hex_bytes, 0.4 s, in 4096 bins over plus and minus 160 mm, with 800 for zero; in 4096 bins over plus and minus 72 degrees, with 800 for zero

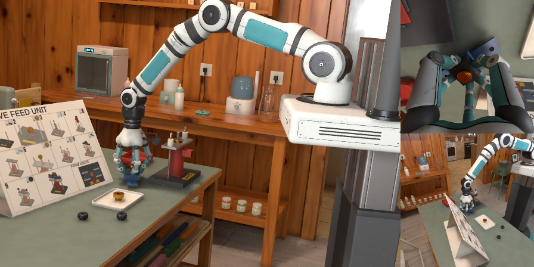R -199 522 1693, 1 100 1, -98 1 -18, 40, tips 0 -34 146, 25 -8 144, 10 23 144, -10 23 144, -29 -9 146. Camera 565, 2 22 98, 100 -8 0

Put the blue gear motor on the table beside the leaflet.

8087FF8648067F77FCD7C8007308A58E07DB8D47E98D887C8048D18887147CB920
